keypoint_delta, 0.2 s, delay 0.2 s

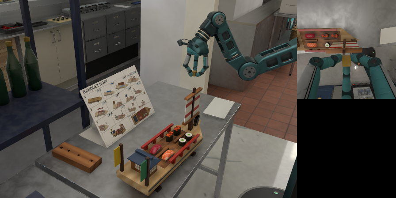R 218 468 1157, -1 100 2, 93 0 38, 17, tips 0 -19 152, 16 9 153, -12 7 151. Base. Camera 831, 1 46 89, 100 -2 0

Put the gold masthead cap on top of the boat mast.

R497502502514500504487500493t500506498i495494498m502498499 B494500503
